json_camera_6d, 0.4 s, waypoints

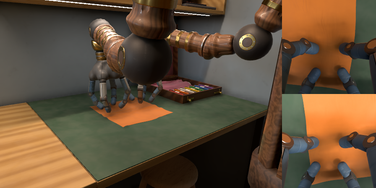R 3 16 985, -8 98 16, -99 -9 11, 60, tips 0 -40 179, 40 0 179, 0 40 178, -40 0 179. L -119 41 891, 10 95 29, -12 30 -95, 60, tips 0 40 179, 39 0 179, 0 -39 179, -39 0 179. Base. Camera 324, 3 -96 -28
{"right": {"position": [0.003, 0.016, 0.985], "rotation": [-0.121, 0.153, -0.981, -0.990, -0.095, 0.107], "gripper": 0.060, "thumb": [0.000, -0.040, 0.179], "index": [0.040, 0.000, 0.179], "middle": [0.000, 0.040, 0.178], "ring": [-0.040, 0.000, 0.179]}, "left": {"position": [-0.119, 0.041, 0.891], "rotation": [0.988, -0.057, -0.141, -0.118, 0.299, -0.947], "gripper": 0.060, "thumb": [0.000, 0.040, 0.179], "index": [0.039, 0.000, 0.179], "middle": [0.000, -0.039, 0.179], "ring": [-0.039, 0.000, 0.179]}, "base": [0.000, 0.000, 0.000]}

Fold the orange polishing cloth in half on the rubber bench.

{"right": {"position": [0.006, 0.029, 0.984], "rotation": [-0.120, 0.150, -0.981, -0.990, -0.092, 0.107], "gripper": 0.060, "thumb": [0.000, -0.040, 0.179], "index": [0.040, 0.000, 0.179], "middle": [0.000, 0.040, 0.178], "ring": [-0.040, 0.000, 0.179]}, "left": {"position": [-0.115, 0.054, 0.889], "rotation": [0.988, -0.059, -0.142, -0.119, 0.296, -0.948], "gripper": 0.060, "thumb": [0.000, 0.040, 0.179], "index": [0.040, 0.000, 0.179], "middle": [0.000, -0.040, 0.179], "ring": [-0.040, 0.001, 0.179]}, "base": [0.000, 0.000, 0.000]}
